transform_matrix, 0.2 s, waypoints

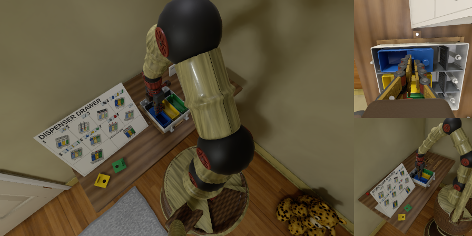R 457 -87 94, -1 4 -100, 100 1 -1, 5. Base. Camera 26 146 860, 36 -32 -87, -66 -75 0
matrix: -0.006 1.000 -0.013 0.457 0.999 0.007 0.038 -0.087 0.038 -0.013 -0.999 0.094; gripper: 0.005
base: 0.000 0.000 0.000

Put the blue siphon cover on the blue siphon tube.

matrix: -0.006 1.000 -0.012 0.457 1.000 0.006 0.000 -0.085 0.000 -0.012 -1.000 0.092; gripper: 0.000
